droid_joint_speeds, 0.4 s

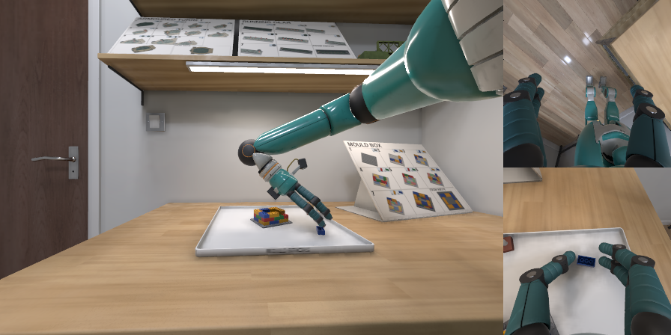R joints 99 93 -88 105 99 -115 -100, 326 -474 43, -64 -36 -68, -63 75 19, 34, tips 0 -26 146, 12 25 147, -12 25 147. L joints 138 69 -84 103 -63 95 -26, 470 156 220, 0 0 -100, 0 -100 0, 126, tips 0 75 145, 12 -74 147, -12 -74 147. Torso joints 385. Base. Head -46 0. Camera 158 -65 162, 70 -72 0, -72 -70 0

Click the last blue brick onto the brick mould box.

[0.05, -0.04, -0.11, -0.02, 0.00, 0.01, 0.02, 0.73, 0.000, 0.000, 0.000, 0.000, 0.000, 0.000, 0.000, 0.000, 0.000, -0.01, 0.00, -0.01, 0.00, -0.01, -0.01, 0.00, 0.00, 0.000, 0.000, 0.000, 0.000, 0.000, 0.000, 0.000, 0.000, 0.000, 0.004, 0.000, 0.000, 0.000, 0.00, 0.00]
